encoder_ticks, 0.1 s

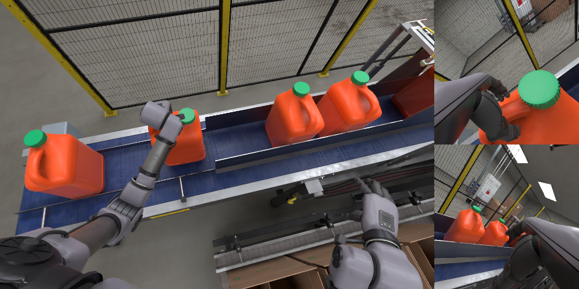R joints -10 13 136 4 -63 10, 460 -302 922, 43 0 -90, 90 0 43, 96, tips 15 -12 123, 26 105 124, 5 106 125, -16 106 122, -40 102 103. L joints 9 11 100 -11 -80 38, 510 395 801, 0 0 -100, -79 -61 0, 59, tips 15 -10 124, 24 -84 125, 5 -85 125, -14 -85 122, -36 -85 109. Torso joints 797. Base. Head 26 66. Camera 214 26 1497, 37 18 -91, 43 -90 0
1929,2197,3594,2098,1334,2167,96,15,-12,123,26,105,124,5,106,125,-16,106,122,-40,102,103,2149,2177,3189,1922,1141,2478,59,15,-10,124,24,-84,125,5,-85,125,-14,-85,122,-36,-85,109,797,0,0,2048,2341,2798

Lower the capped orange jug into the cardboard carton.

1929,2197,3594,2098,1334,2168,96,15,-12,123,26,105,124,5,106,125,-16,106,122,-40,102,103,2144,2174,3174,1917,1162,2483,60,15,-9,124,24,-84,125,5,-85,125,-14,-84,122,-36,-85,109,797,0,0,2048,2342,2798
